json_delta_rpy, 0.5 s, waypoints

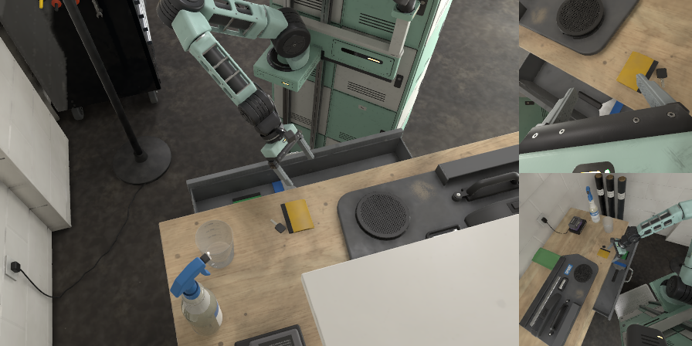R 597 116 1013, 6 63 -77, 100 -10 0, 102. Camera 1243 406 2066, -46 -30 -84, -50 87 -4

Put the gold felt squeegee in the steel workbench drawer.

{"arm": {"position": {"x": 24.3, "y": 14.8, "z": -12.3}, "rotation": {"roll": -1.4, "pitch": 0.0, "yaw": -22.4}}}
